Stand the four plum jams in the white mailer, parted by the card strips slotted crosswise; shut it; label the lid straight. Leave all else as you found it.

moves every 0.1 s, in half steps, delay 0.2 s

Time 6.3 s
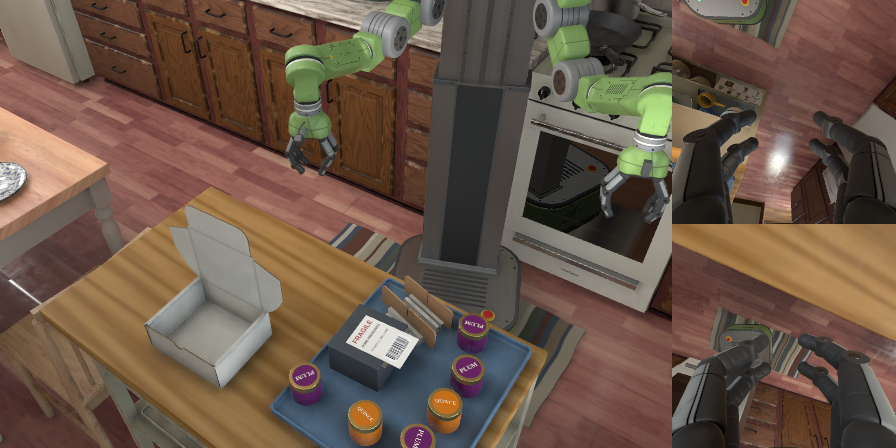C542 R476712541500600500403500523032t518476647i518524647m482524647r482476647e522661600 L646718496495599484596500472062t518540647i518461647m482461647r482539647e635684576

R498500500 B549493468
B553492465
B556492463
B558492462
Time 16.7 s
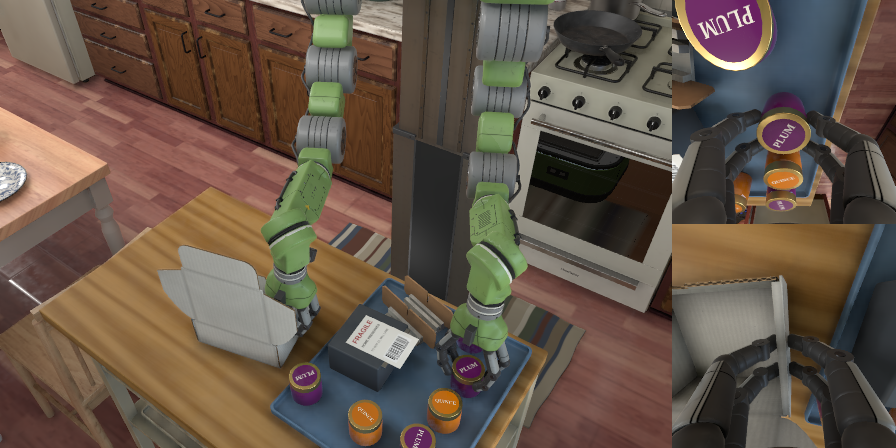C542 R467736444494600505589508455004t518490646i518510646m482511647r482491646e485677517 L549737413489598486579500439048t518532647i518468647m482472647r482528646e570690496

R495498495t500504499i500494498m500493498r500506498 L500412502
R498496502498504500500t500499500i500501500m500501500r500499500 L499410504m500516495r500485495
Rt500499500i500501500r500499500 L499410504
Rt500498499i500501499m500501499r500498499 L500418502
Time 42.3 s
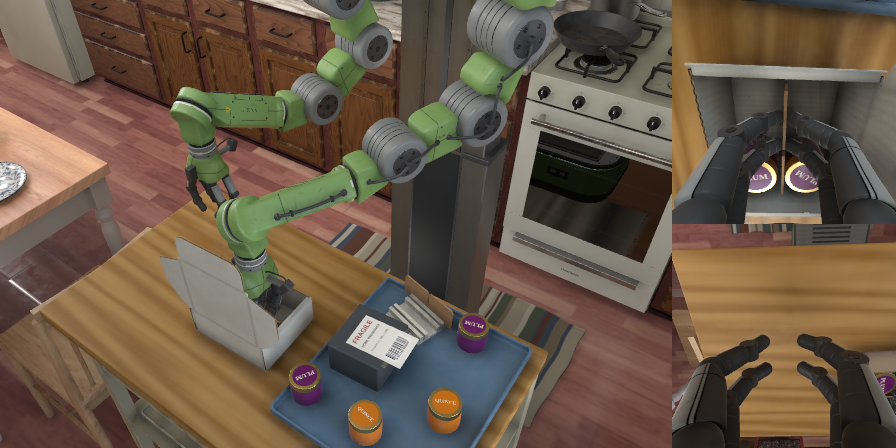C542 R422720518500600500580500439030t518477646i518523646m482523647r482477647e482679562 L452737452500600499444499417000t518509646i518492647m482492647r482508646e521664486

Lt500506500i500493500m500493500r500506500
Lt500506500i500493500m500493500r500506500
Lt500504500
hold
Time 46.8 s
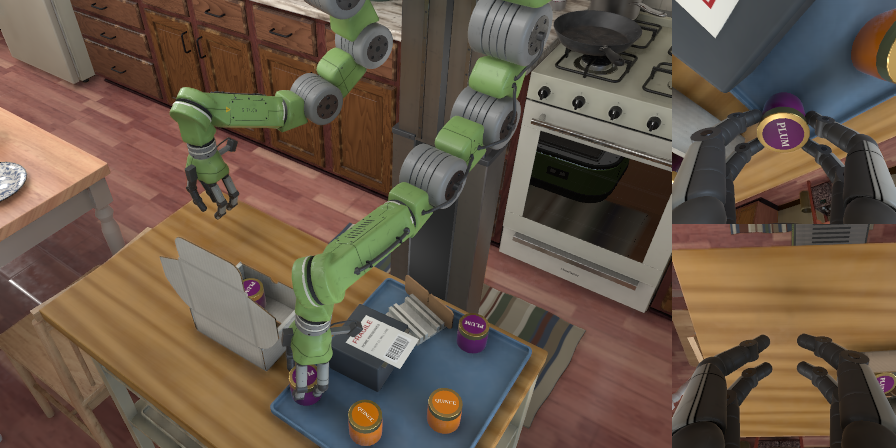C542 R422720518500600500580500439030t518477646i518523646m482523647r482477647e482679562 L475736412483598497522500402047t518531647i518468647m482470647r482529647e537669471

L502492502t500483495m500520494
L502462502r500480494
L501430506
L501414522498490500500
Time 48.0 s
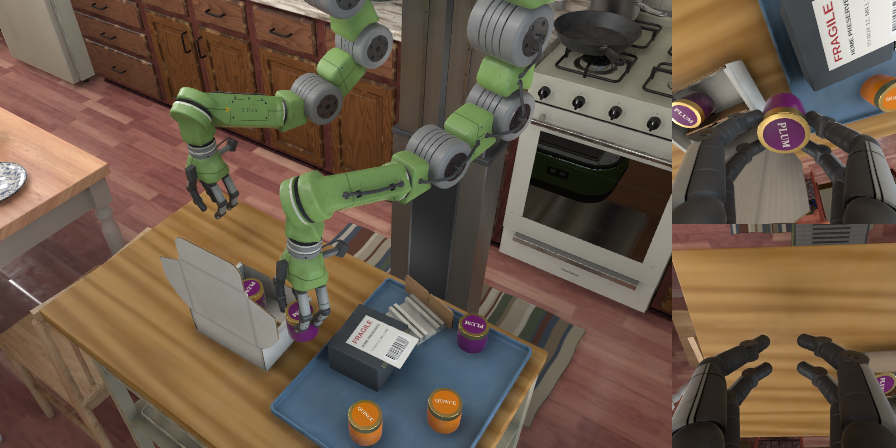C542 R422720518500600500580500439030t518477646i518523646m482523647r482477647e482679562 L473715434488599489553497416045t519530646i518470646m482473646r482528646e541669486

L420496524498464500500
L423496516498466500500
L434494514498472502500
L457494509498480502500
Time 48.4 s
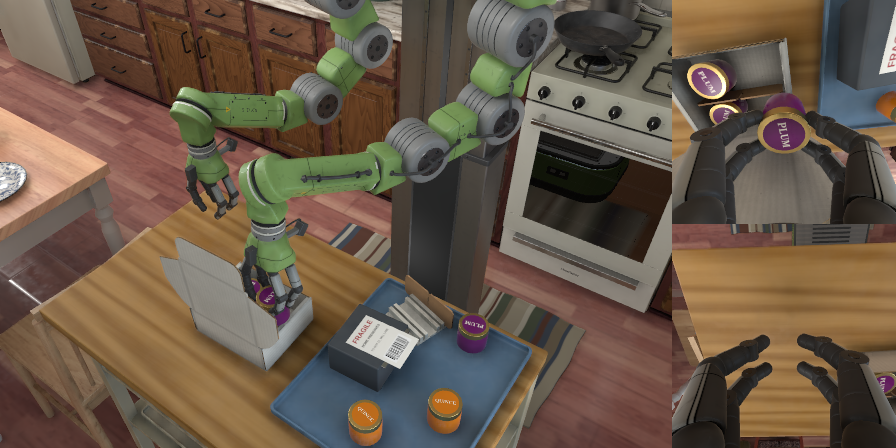C542 R422720518500600500580500439030t518477646i518523646m482523647r482477647e482679562 L458714441493599485574495432045t519530646i518470646m482473646r482528646e531666488

L477494505498488502500
hold
L502496500
hold
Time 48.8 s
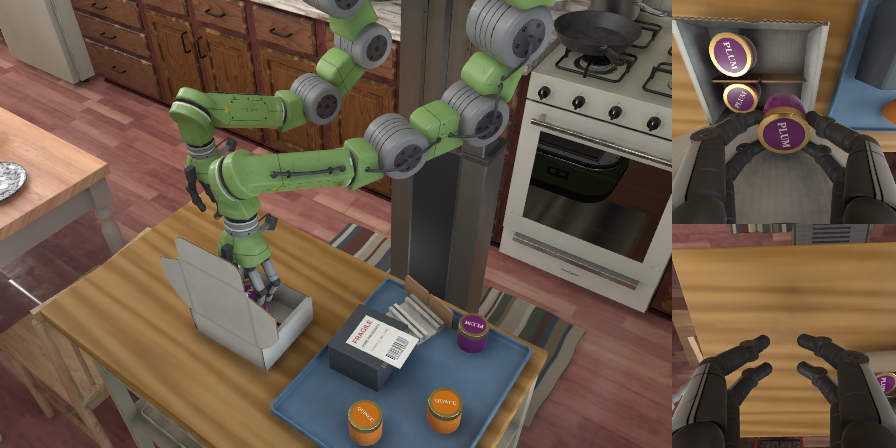C542 R422720518500600500580500439030t518477646i518523646m482523647r482477647e482679562 L449714443495598483582494443045t519530646i518470646m482473646r482528646e522662487

hold
hold
hold
hold
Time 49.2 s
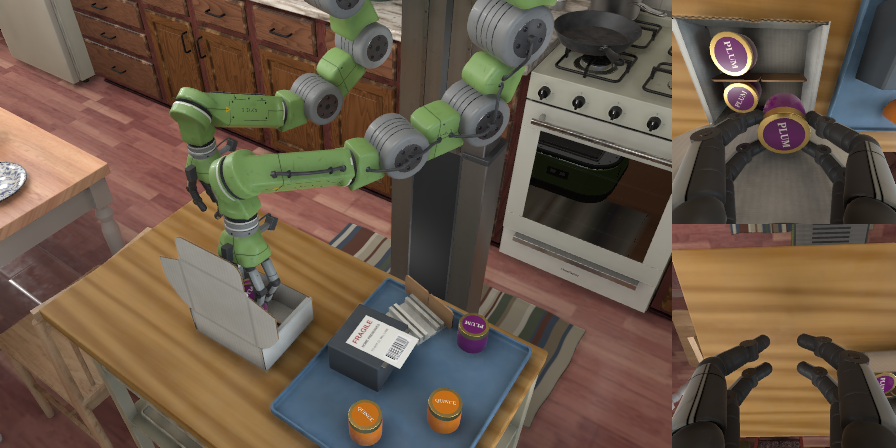C542 R422720518500600500580500439030t518477646i518523646m482523647r482477647e482679562 L449714443494598483582494443045t519530646i518470646m482473646r482528646e522662487

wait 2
L502528498498500498500
L502560496495500493500
L502576498493500491500
L500570498493500491500
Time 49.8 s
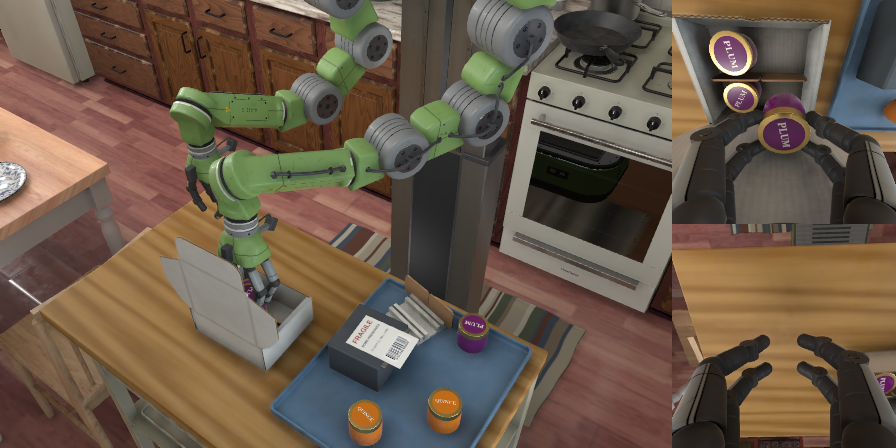C542 R422720518500600500580500439030t518477646i518523646m482523647r482477647e482679562 L449716442495598482582494443045t519530646i518470646m482473646r482528646e521663487

L502558502495500493500
L503542504495500495500
L507530505m501518495r501480494
L507524505t500487497i501519495m501514496r501485496
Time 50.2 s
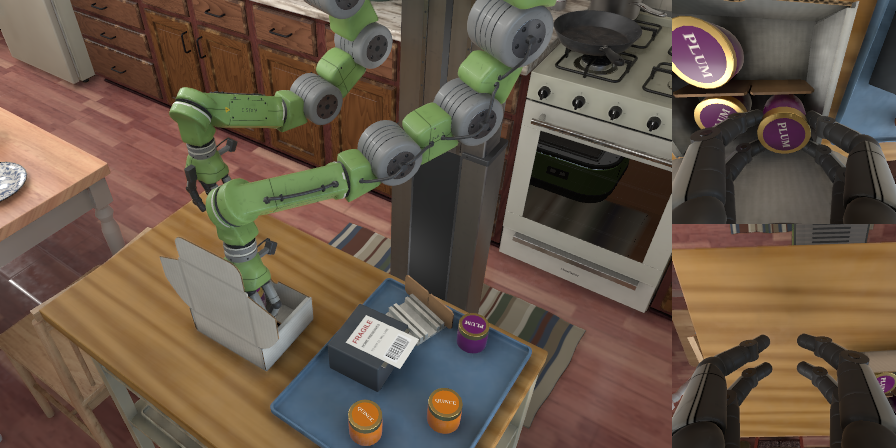C542 R422720518500600500580500439030t518477646i518523646m482523647r482477647e482679562 L449731442502598478581486443045t519530646i518470646m482473646r482528646e518666487

L508516503t500496499i500506499m500505499r500495499
Lt500501500i500499500m500499500r500501500
Lt500501500i500498500r500501500
Lt500501500i500498500m500498500r500501500
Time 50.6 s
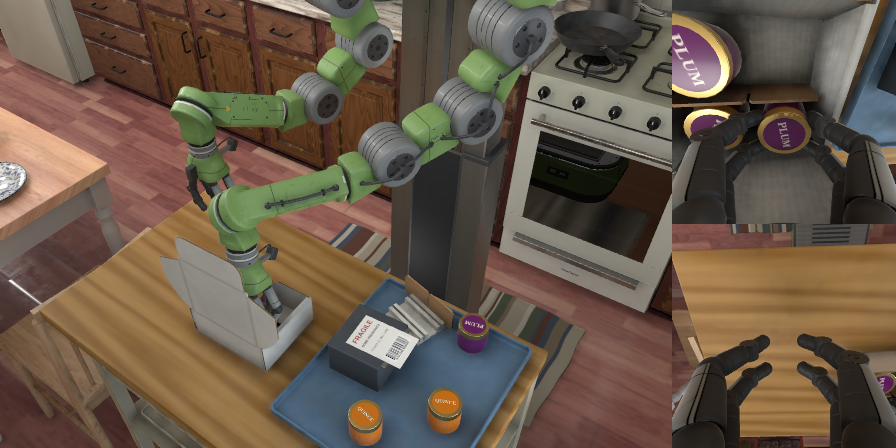C542 R422720518500600500580500439030t518477646i518523646m482523647r482477647e482679562 L449734442501597477581486443045t519531646i518470646m482473646r482528646e518668487

Lt500501500i500498500m500498500r500501500
L504494502i500498500
L504480502i500498500
L508460503t500502500i500496500m500498500r500502500
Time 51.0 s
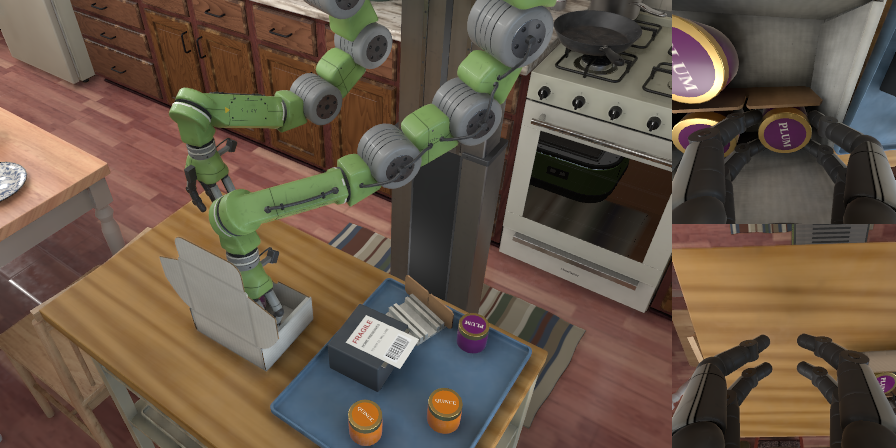C542 R422720518500600500580500439030t518477646i518523646m482523647r482477647e482679562 L449737442503597477581484443050t519534646i518468646m482471646r482531646e519668488

L528446502500494500500t500506500i500494500m500492500r500507500
L552442503502488502500r500507500
L584458505501480504500t500503500r500506500
L608476506501474504500
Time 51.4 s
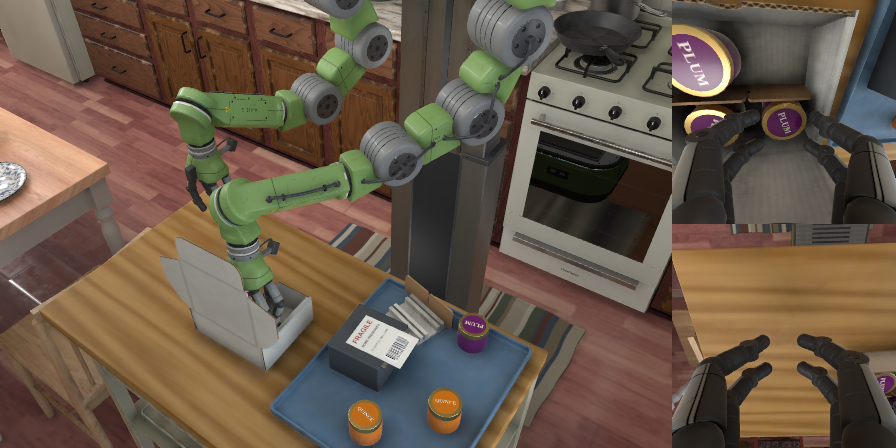C542 R422720518500600500580500439030t518477646i518523646m482523647r482477647e482679562 L451730443502597477582485445056t519536646i518464646m482468646r482533646e521668488

L620492505501472504500
L620496505501470504500
L620500507501470504500
L620500507501470504500
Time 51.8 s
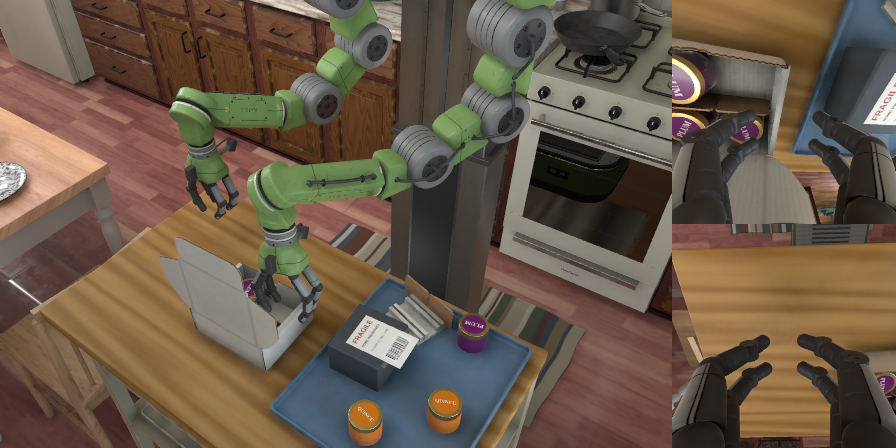C542 R422720518500600500580500439030t518477646i518523646m482523647r482477647e482679562 L470723444502597478590489458062t519539646i518461646m482462646r482538646e537674493

L620500507503470504500
L618498507503468504500
L620498507502468502500
L620500507502470502500
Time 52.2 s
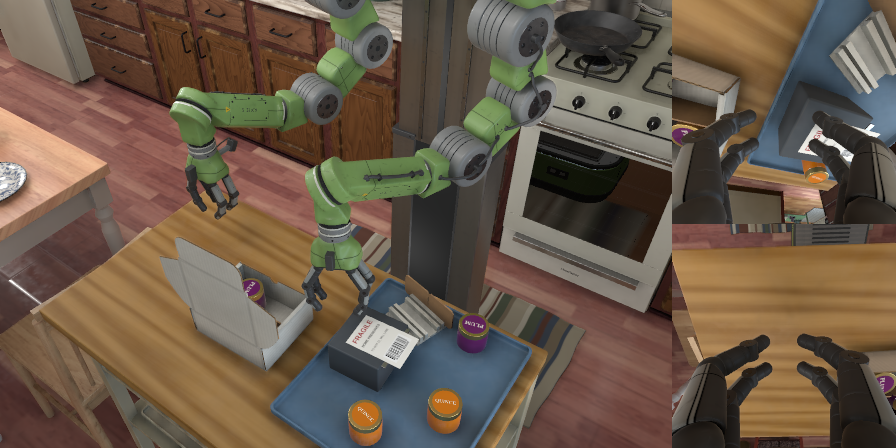C542 R422720518500600500580500439030t518477646i518523646m482523647r482477647e482679562 L495723445502598480597494478062t519539646i518461646m482462646r482539646e556679500

L620500505502470502500
L618498507502470502500
L610498508502472502500
L596500506502476502500
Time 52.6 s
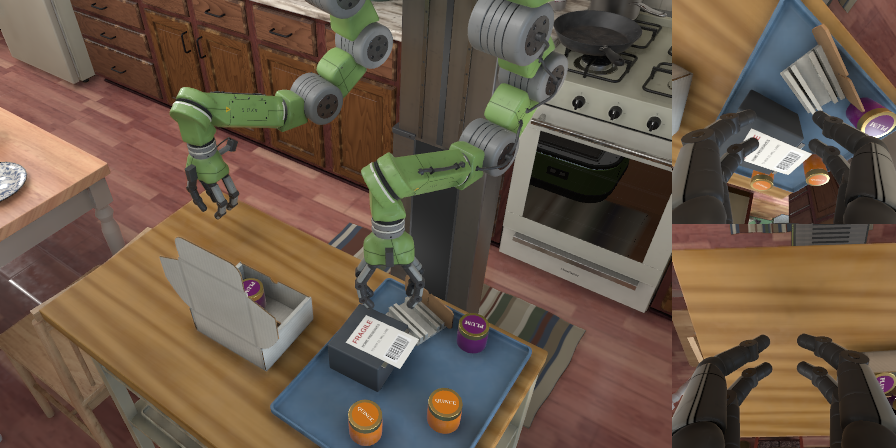C542 R422720518500600500580500439030t518477646i518523646m482523647r482477647e482679562 L519723447502598481600498499062t519539646i518461646m482462646r482539646e572681510

Re500502500 L568502505500482500500e519486537
L540502503500488500500e511492522
L518500502
hold
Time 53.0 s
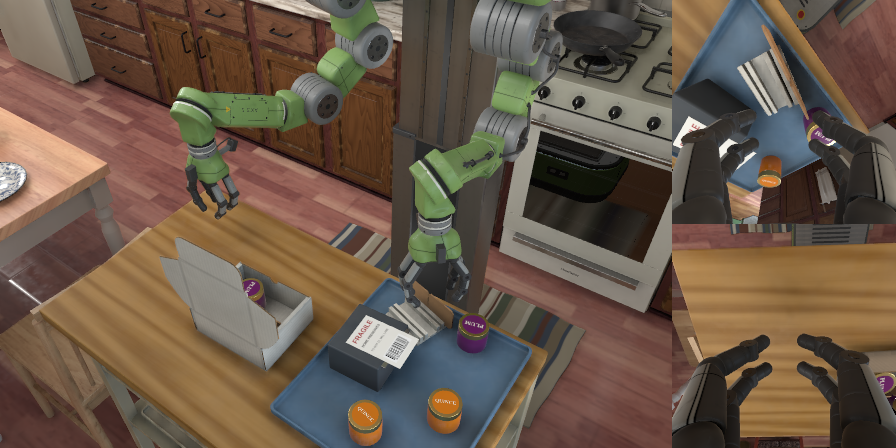C542 R422720518500600500580500439030t518477646i518523646m482523647r482477647e481679561 L537722448502598483599500515062t519539646i518461646m482462646r482539646e579680520

hold
hold
hold
B500501500
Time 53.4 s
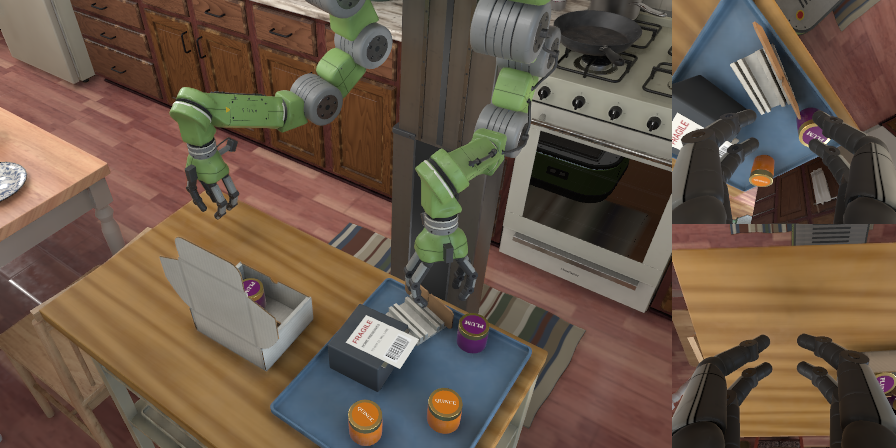C542 R422720518500600500580500439030t518477646i518523646m482523647r482477647e481679561 L540722448503598483598500518062t519539646i518461646m482462646r482539646e580680521

B500509500
B499523500
B498536500
B498541500
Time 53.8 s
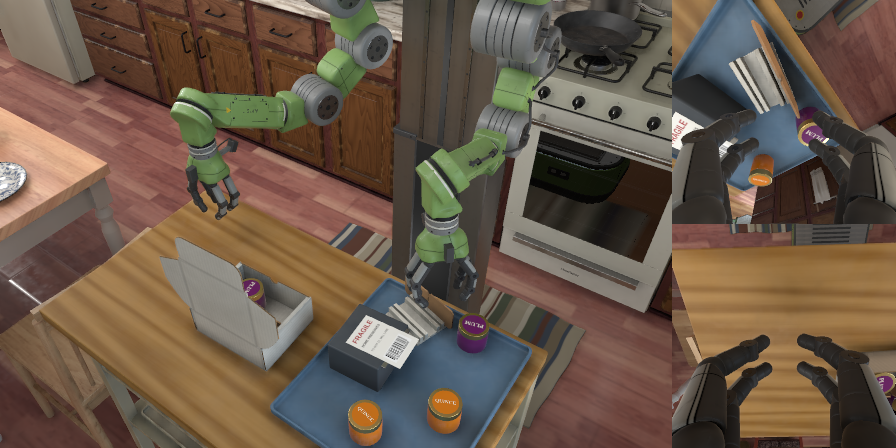C542 R423720517500600500580499439030t518477646i518523646m482523647r482477647e482679561 L541722447504598482598500518062t519539646i518461646m482462646r482539646e581680520

B499538500
B499526500
hold
hold
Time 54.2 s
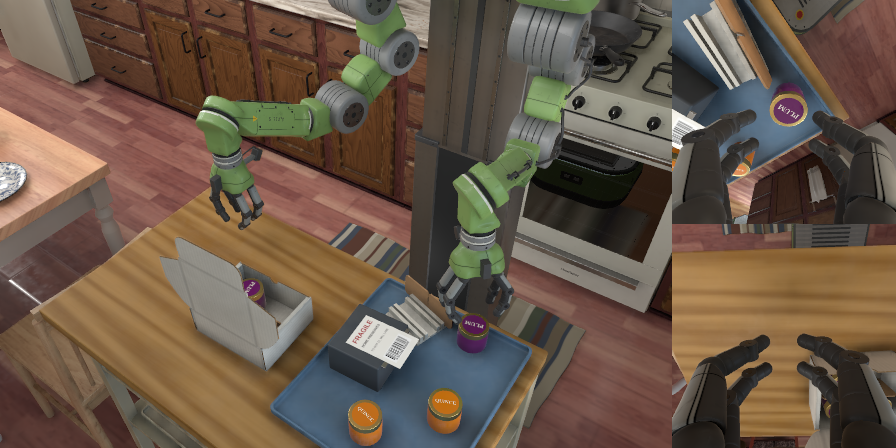C542 R438719506499600501580501440030t518477646i518523646m482523647r482477647e495679552 L557723437503599483598501519062t519539646i518461646m482462646r482539646e593680512

hold
hold
hold
hold
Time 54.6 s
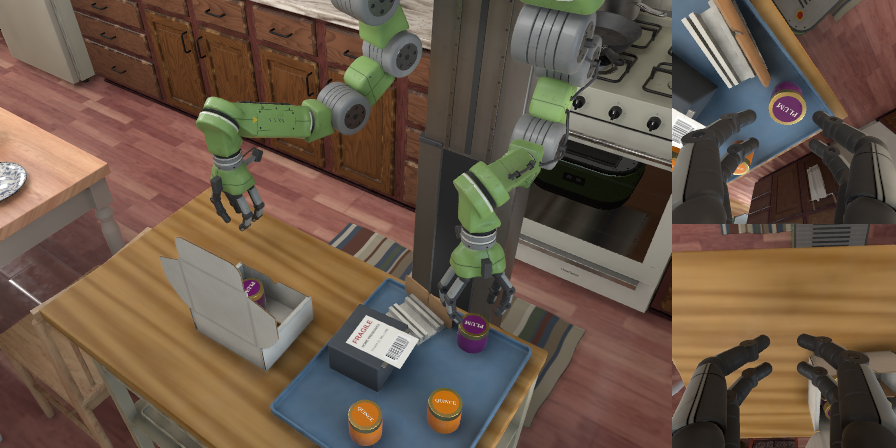C542 R436721508501600500579499439030t518477646i518523646m482523647r482477647e497680550 L554722438504598482598500518062t519539646i518461646m482462646r482539646e596679510

hold
hold
hold
hold
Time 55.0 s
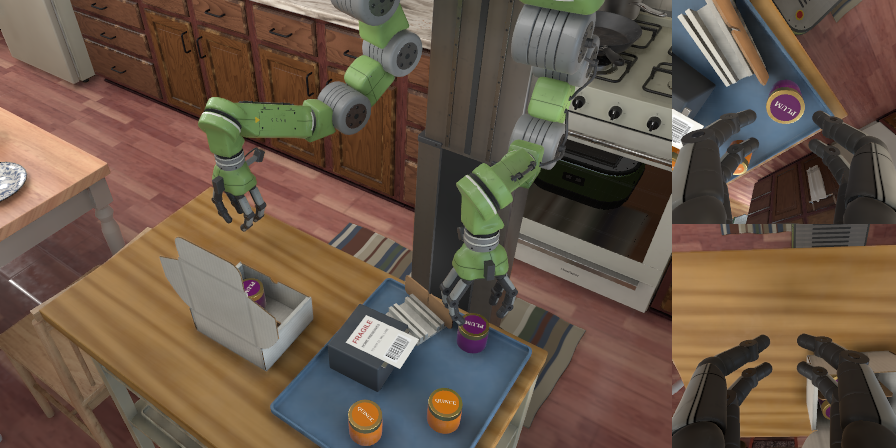C542 R438720506500600500580500440030t518477646i518523646m482523647r482477647e497679551 L557723437503598483598500519062t519539646i518461646m482462646r482539646e595680510

L497532508
L501564508
L505568507
L506550503
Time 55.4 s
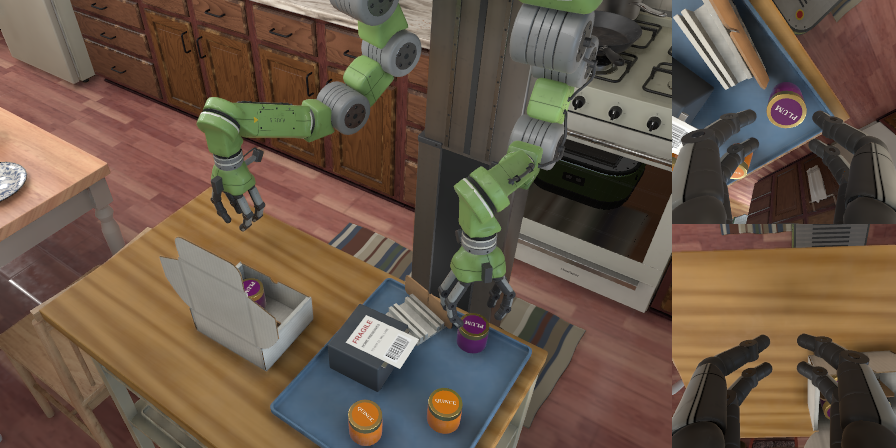C542 R437720507500600500580500439030t518477646i518523646m482523647r482477647e497679550 L556727438504598483598500518062t519539646i518461646m482462646r482539646e595680511

L504528501
hold
hold
Lt500497500i500503500m500503500r500497500
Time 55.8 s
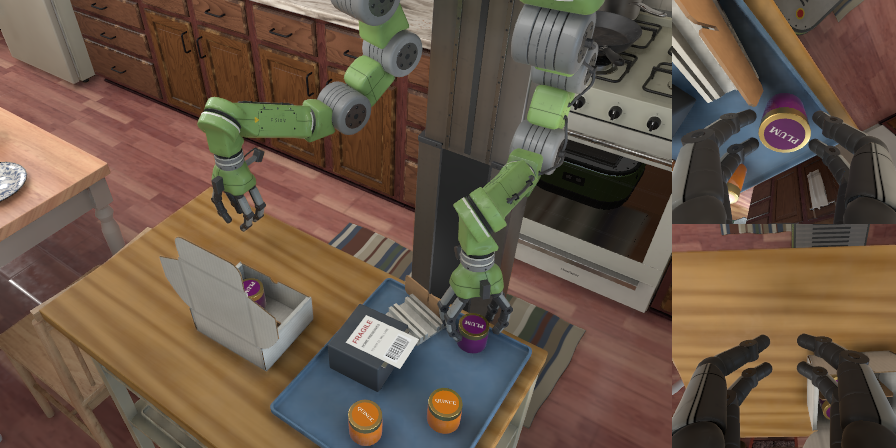C542 R438720507500600500580500439030t518477646i518523646m482523647r482477647e497679551 L556736438503598483598500518062t519539646i518461646m482462646r482539646e597684512

Lt500492500i500508500m500508500r500492500
Lt500488500i500512500m500512500r500488500
Lt500488500i500512500m500511500r500488500
Lt500499500i500502500m500502500r500497500
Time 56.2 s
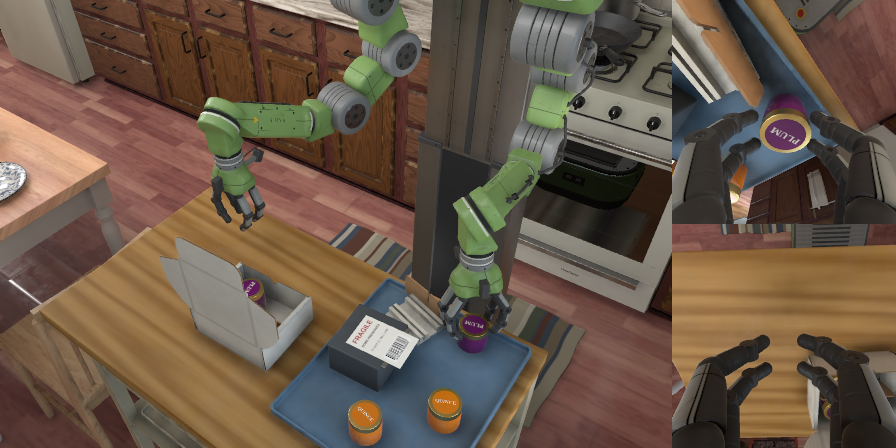C542 R437720507500600500580500439030t518477646i518523646m482523647r482477647e497679551 L556736438503598483598500518053t519534646i518465646m482466646r482534646e597684512

Lt500494498i500511497m500511497r500489497
Lt500487496i500521494m500521494r500480494
Lt500484495i500524492m500524492r500477492
L502492502i500523493m500523493
L500460502m500522493r500478493
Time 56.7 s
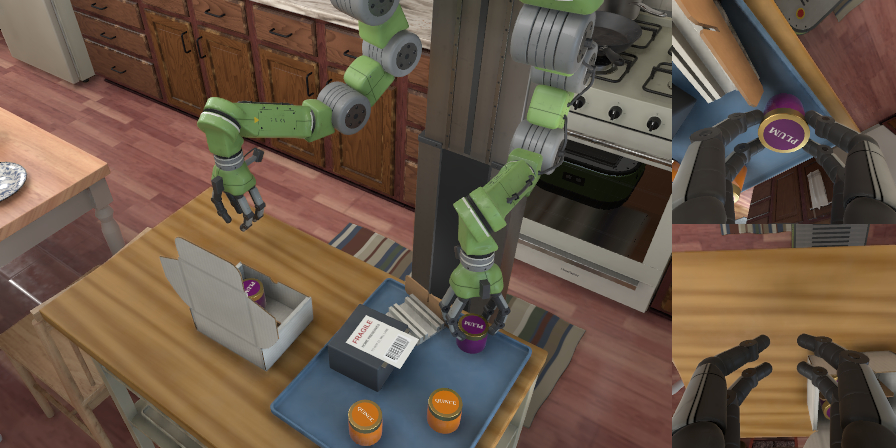C542 R437720507500600500580500439030t518477646i518523646m482523647r482477647e497679551 L556736438503598483598500518044t519530646i518470646m482471646r482530646e597684512

L494424503
L471406506500508500500
L446412513500516498500
L419436518500520498500
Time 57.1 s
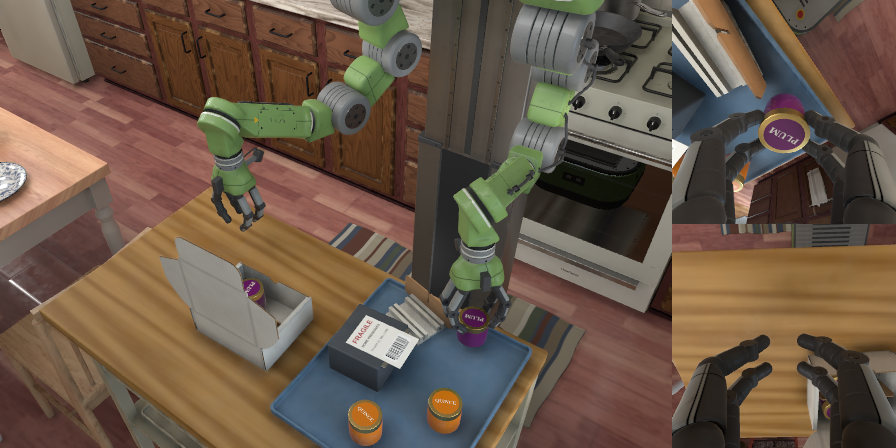C542 R437720507500600500580500439030t518477646i518523646m482523647r482477647e497679551 L555728438503598483598500518043t519529646i518470646m482471646r482529646e596682511

Re500502500 L402458522500522498500e468478454
Re500504500 L394470523500524498500e457480454
Re500504500 L392474523500526500500e449482457
L394476523502526500500
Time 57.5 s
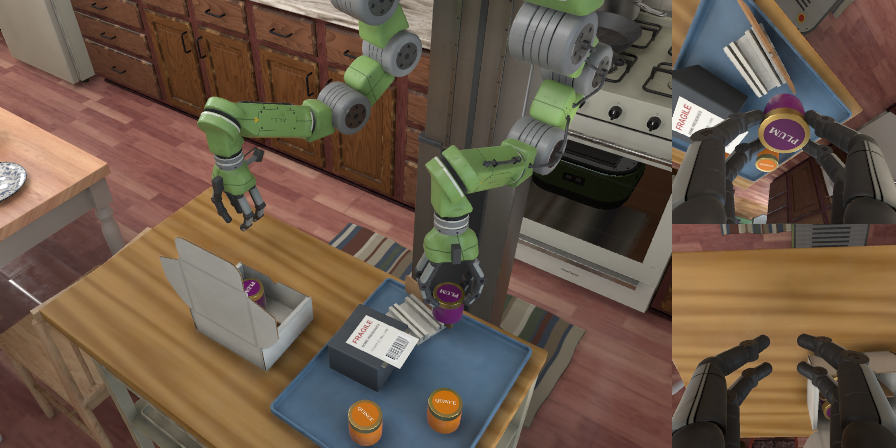C542 R438720507500600500580500439030t518477646i518523646m482523647r482477647e497680551 L540715441503598482600498505043t519529646i518470646m482471646r482529646e591677503

L394476525502526500500
L394480525500526502500
L394486525500526502500
L392494525500526500500
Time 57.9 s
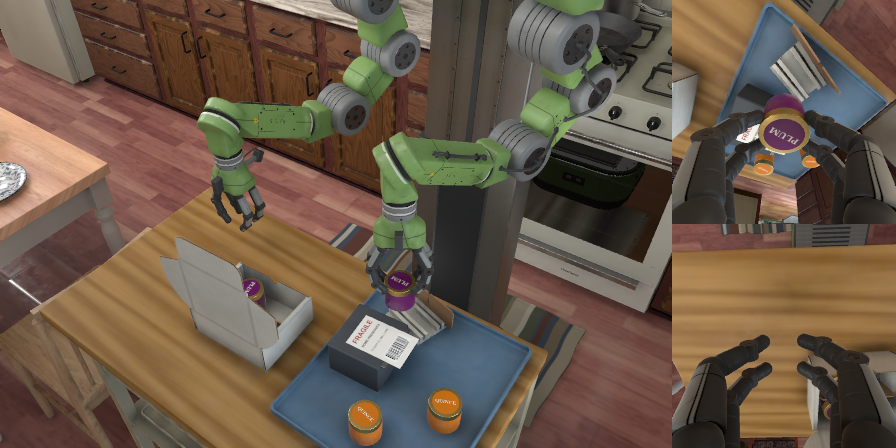C542 R437720507500600500580500439030t518477646i518523646m482523647r482477647e497680550 L518710446501598483599497487043t519529646i518470646m482471646r482529646e579673495

L392502523500524500500
L392508523500524502500
L392508523500526502500
L392508523498526502500
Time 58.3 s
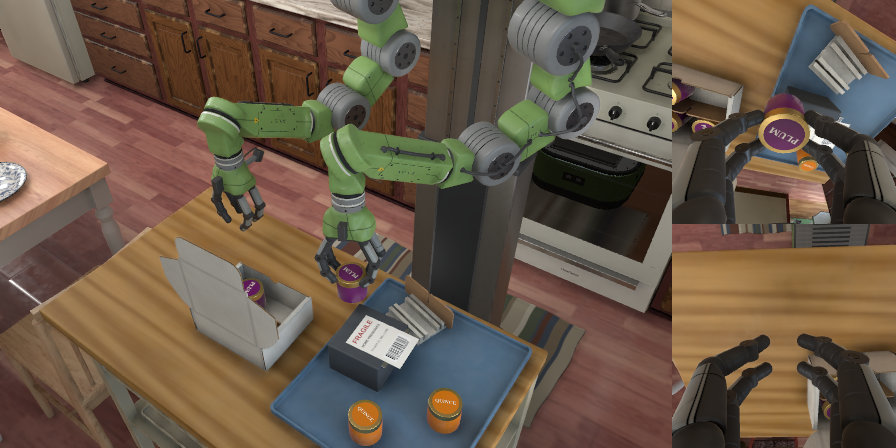C542 R437720507500600500580500439030t518477646i518523646m482523647r482477647e497680551 L495709451499598483595495470043t519529646i518470646m482471646r482529646e563671490

L394510523498526502500
L403510520500524502500
L415506517500520502500
L442502513500514502500
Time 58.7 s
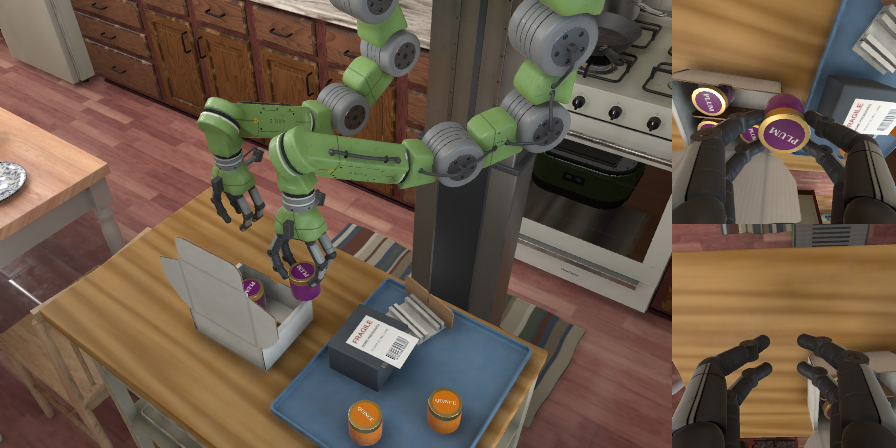C542 R437720507500600500580500439030t518477646i518523646m482523647r482477647e497680551 L472712455497598482588494453043t519529646i518470646m482471646r482529646e546669488

L469500506499508504500
L490500501499504504500
hold
hold
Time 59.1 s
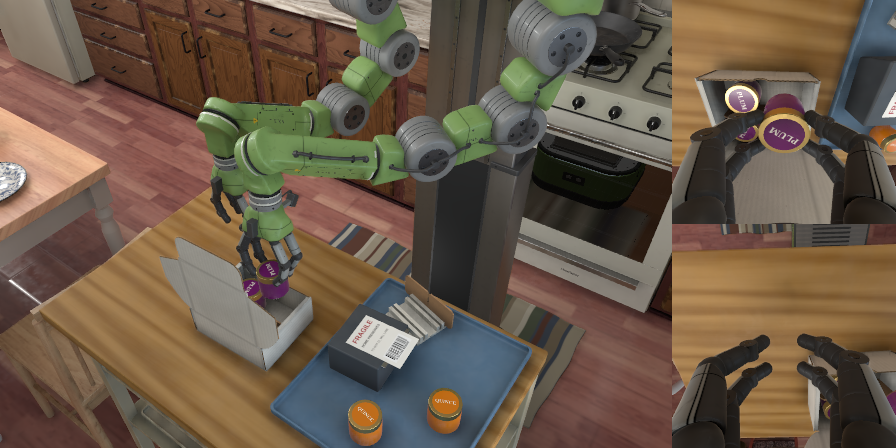C542 R437720507500600500580500439030t518477646i518523646m482523647r482477647e497680551 L458713458495598483582494444043t519529646i518470646m482471646r482529646e535665487

hold
hold
hold
Re498502498 L506528497497500496500e498502500
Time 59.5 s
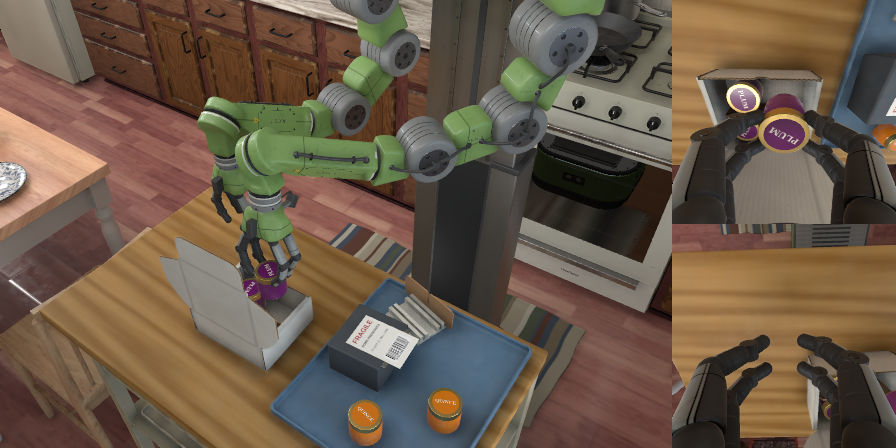C542 R437720507500600500580500439030t518477646i518523646m482523647r482477647e497680551 L458714458494598482582495443043t519529646i518470646m482471646r482529646e535665487

L511560495495500493500e498512502
Re498496500 L510576497493500491500
L506570499493500491500
L504556501495500493500
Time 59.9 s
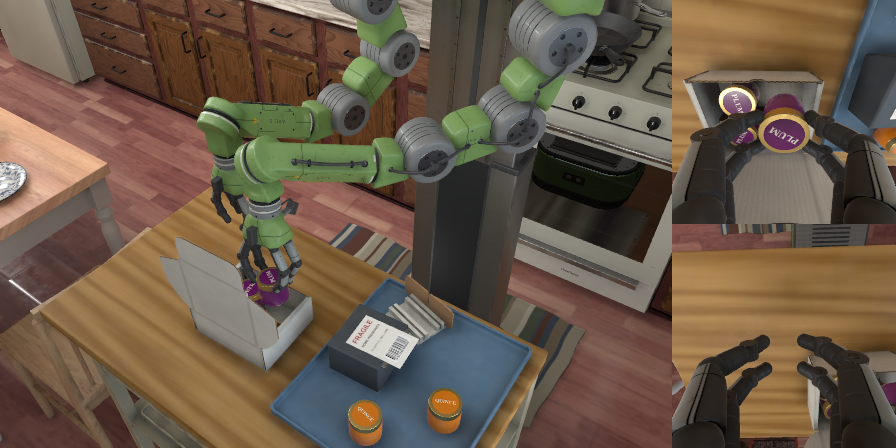C542 R437720507500600500580500439030t518477646i518523646m482523647r482477647e497680551 L458720457497598481582491443043t519529646i518470646m482471646r482529646e535666487

L502542500497500496500
L500528498
L501522496t499489497i501517496m501516496r501483496
L502512496t500496499i500506499m500506499r500494499
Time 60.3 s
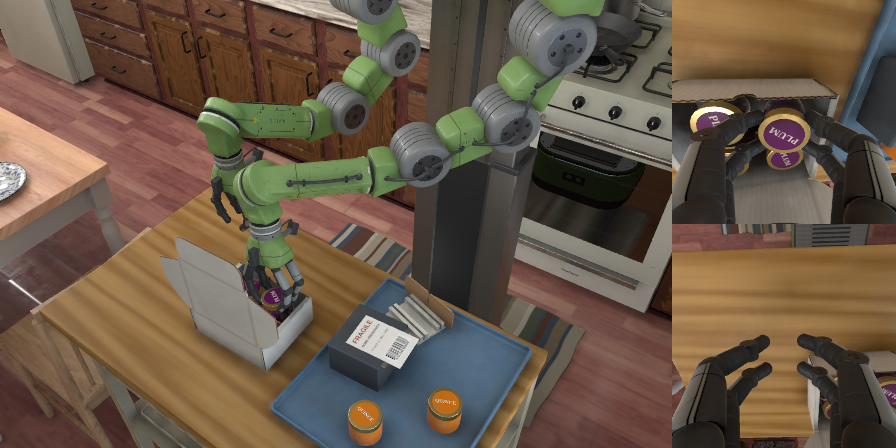C542 R437720507500600500580500439030t518477646i518523646m482523647r482477647e497680551 L459733457503597477581484444043t519529646i518470646m482471646r482529646e533669488

Lt500501500i500499500m500499500r500501500
L506510499498500498500t500501500i500498500m500499500
Lt500501500i500498500m500498500r500501500
Lt500502500i500498500m500498500r500501500
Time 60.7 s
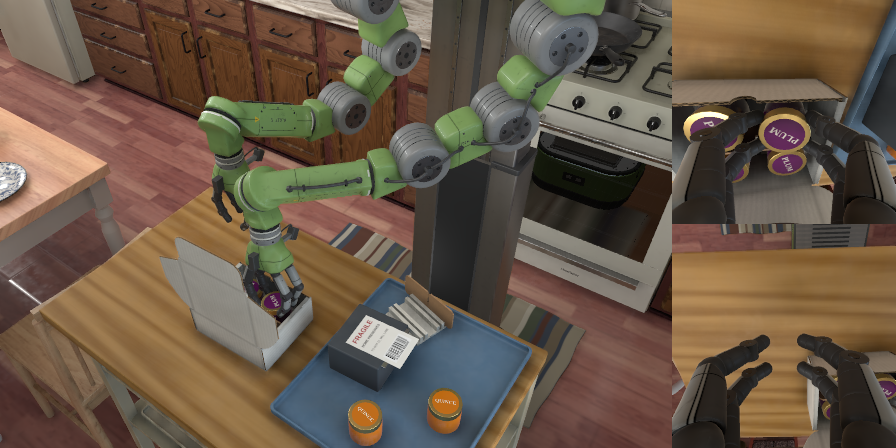C542 R438720507500600500580500439030t518477646i518523646m482523647r482477647e497680551 L458735457502597478581486444045t519531646i518470646m482471646r482531646e532669488

L502494500t500501500
L504478501i500498500
L508460501t499498500i500502501m500502501
L528446504499492504500t499500500i500508500m500508500
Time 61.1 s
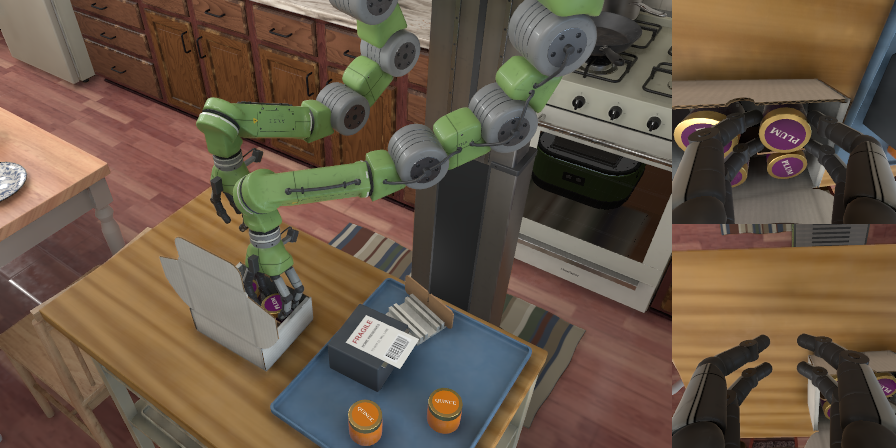C542 R437720507500600500580500439030t518477646i518523646m482523647r482477647e497680551 L458736456503597477581484444049t519533646i518468646m482469646r482533646e532669488

L552442505501480508500i500511500m500511500
L584458507502464512500i500512500m500512500
L606478509504452517500i500512500m500511500
L620492511506446519500t500496500i500503499m500503499r500494499
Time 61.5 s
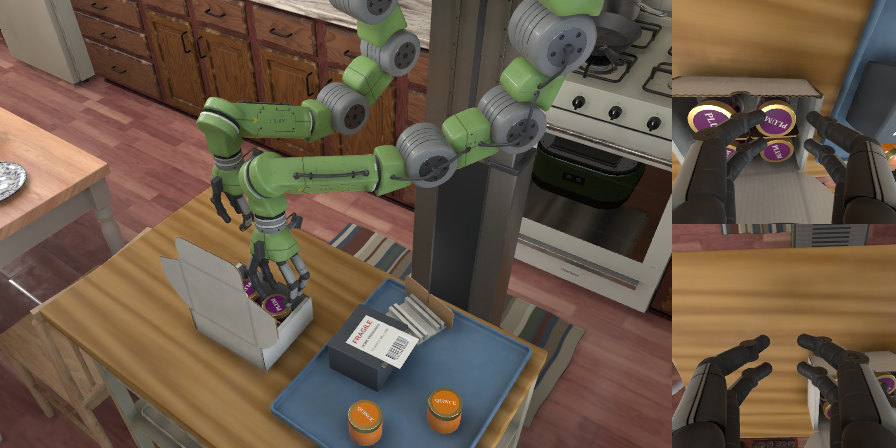C542 R437720507500600500580500439030t518477646i518523646m482523647r482477647e497680551 L463726457501597477585487449043t519533646i518473646m482474646r482533646e538670489

L620498511506446519500t500488498i500511496m500511496r500483497
L620500511506446517500t500496500i500503500m500503500r500496500
L620500511508446517500t500494500r500495501
L620500511510444517500t500492501r500494501
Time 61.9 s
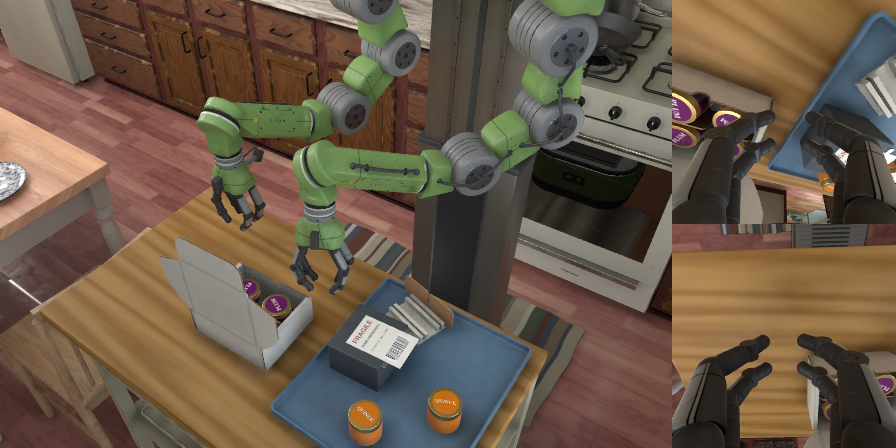C542 R438720507500600500580500439030t518477646i518523646m482523647r482477647e497680551 L485723459495598480598501482029t519529646i518483645m482484645r482527646e561679492

Re500502500 L618500511510444517500t500490501m500499501r500490501e613512535
L617500513510444515500t500498500i500505499m500505499r500496499
L617500513510446515500t500493497i500514495m500514495r500487495
L611500512512450514500t500499500i500499500m500499500r500499500
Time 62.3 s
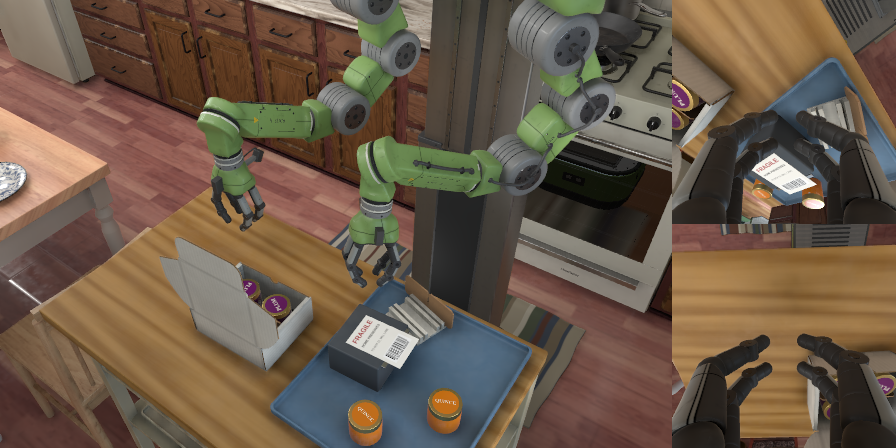C542 R437720507500600500580500439030t518477646i518523646m482523647r482477647e497680551 L509723462489598482597515521017t519519646i518485646m482486646r482519646e585685499

L598500508511456511500t500493498i500505498m500505498r500492498
L568500507507468507500t500502502i500492503m500492503r500504503e549504541
L538502505503482504500t500499500i500499500m500499500r500499500e525504523
L516502504502492500500t500501501i500494502m500494502r500504502e509504509
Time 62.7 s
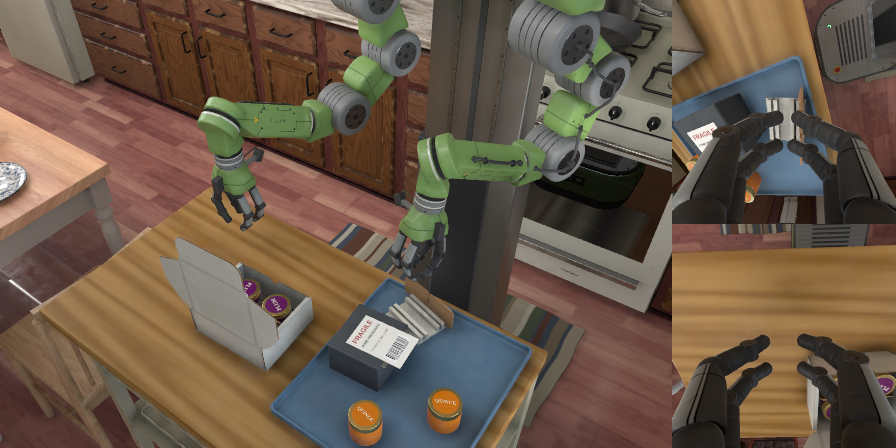C542 R438720507500600500580500439030t518477646i518523646m482523647r482477647e497680550 L531722464483598485581522554008t519515645i518491645m482491645r482512645e605685510

L506500501r500502501e502500502
Lt500500501e498500500
L502500500500500500500
hold
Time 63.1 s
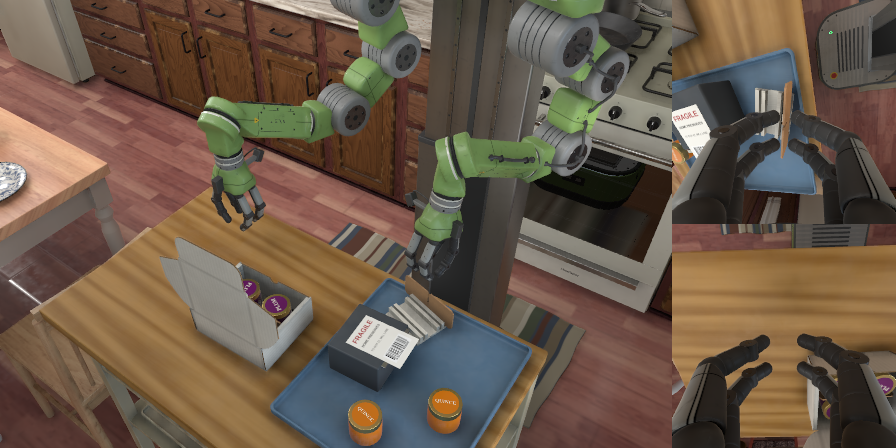C542 R438720507500600500580500439030t518477646i518523646m482523647r482477647e497680550 L536722464483597486576522561012t519514646i518487646m482487646r482514646e608686513

L502502498502500498500
L502518484510502487500
L502534470517504476500
L500540468519504476500
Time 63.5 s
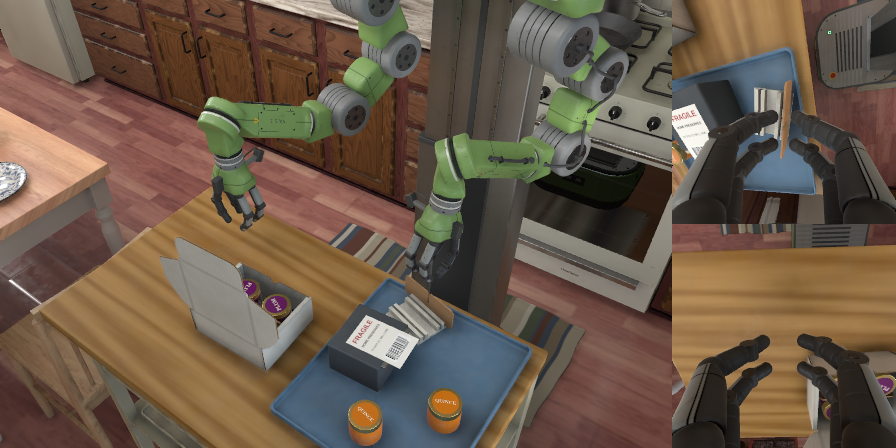C542 R438720507500600500580500439030t518477646i518523646m482523647r482477647e497680550 L537723464484598487576520561013t519515647i518486646m482486646r482514647e608686513

R496500501502498502500t500502500i500498500m500497500r500503500 L499538474517504480500t500497500i500502500m500502500r500497500
R479502509505490511500t500504500i500495500m500495500r500505500e500494500 L502536486t500494500i500505500m500504500r500495500
R457504521510480519500m500495500r500505500e498502500 L502532498m500505500e496504498
R428502529518468533500t500504500i500496500m500496500e498504500 L504518502t500494500i500505500m500505500r500495500e502508502
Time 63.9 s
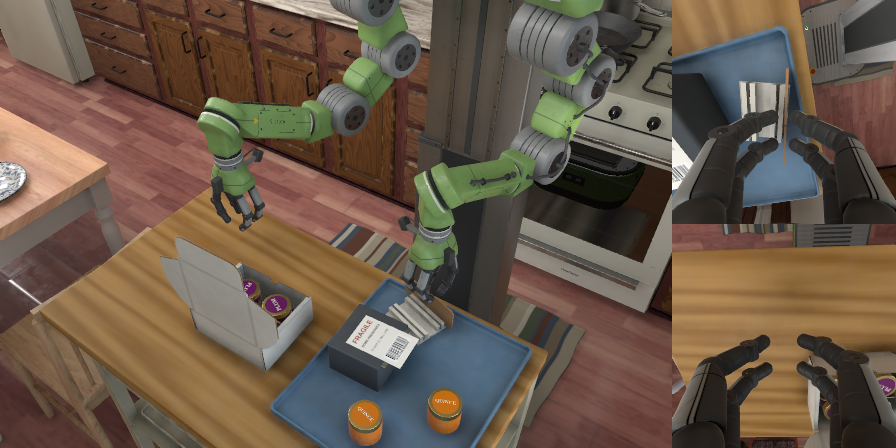C542 R436720507499600501580502441028t518478646i518522646m482522647r482479647e497680550 L537732458500600500580500560011t519513647i518486646m482486646r482513647e596685506

R403496532524458545500t500503499i500495498m500494498r500506498 Lt500494500i500505500m500505500r500495500
R388486524526452550500t500501500i500499500m500499500r500501500 L502500502i500505500m500505500r500495500
R387476514526452552500t500502500i500496499m500495499r500505499 Lt500497499i500504499m500503499r500497499
R391466502527452554500t500506498i500490497m500490496r500510496 Lt500493496i500511495m500511495r500490495
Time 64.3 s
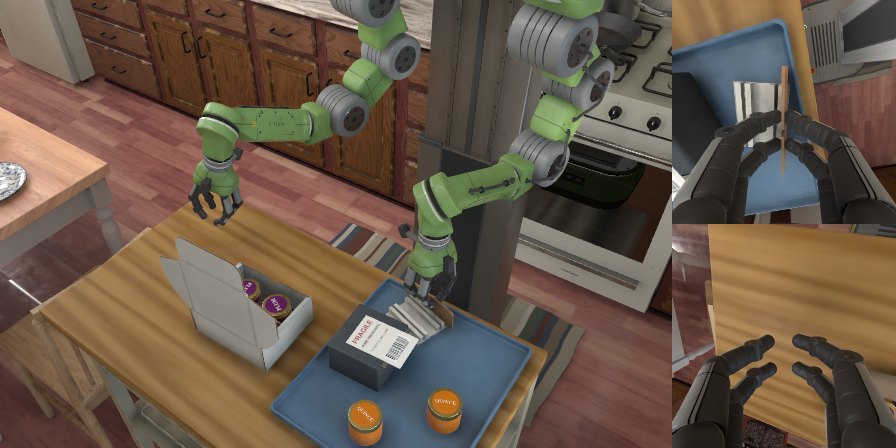C542 R419720513473596511589529464017t518483646i518516646m482516646r482484646e496681550 L537735458500600500580500560000t519507648i518491647m482491647r482508647e596687506

R396456493527452554500t500501500i500499500m500498500r500501500 L502496500t500487492i500518490m500517490r500483490
R406446482527452554500t500498501i500504501m500504501r500495501 L502470500t500486492i500520489m500519489r500481489
R412438475525454554500 L502442502r500482491
R424432464525454554500m500505501 L502430502m500518491
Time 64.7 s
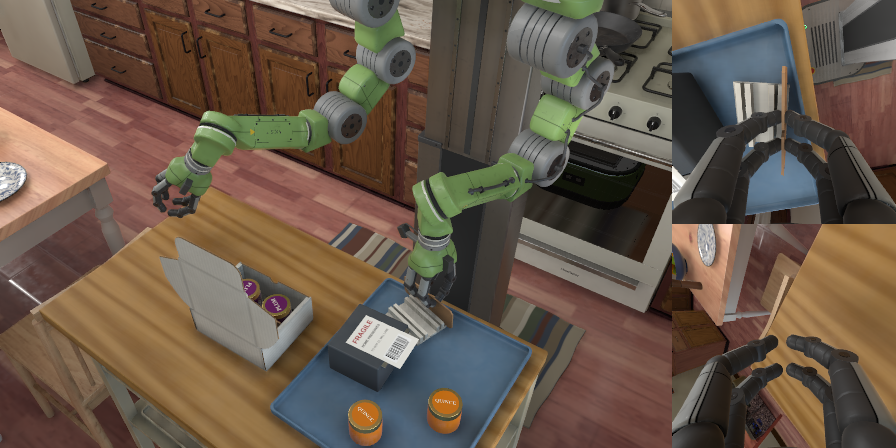C542 R395713513437577512578563502010t518486645i518512645m482511645r482489645e495685549 L537734458500600500580500560000t519506646i518492646m482493646r482506646e596687506

R433424457527454556500i500501501r500498501 L502434498498502498500
R446420447527456556500 L509460477491512495500
R457418440525456558500 L515488449481528490500
R472416434525456558500 L521502416468544484500
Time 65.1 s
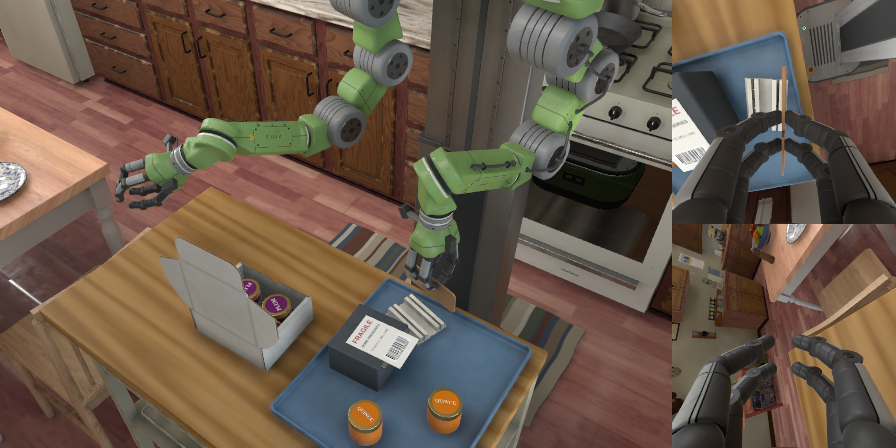C542 R378698504412547499543582537018t518483647i518517646m482517646r482483646e494687549 L537721457501600498581501559000t519506646i518492646m482493646r482506646e594681505

R487416432525458558500 L524500392458556479500
R501414428523460559500 L521492382455564474500
R515416427523460559500 L517484383453564470500
R531420427523462559500 L508474386452564468500
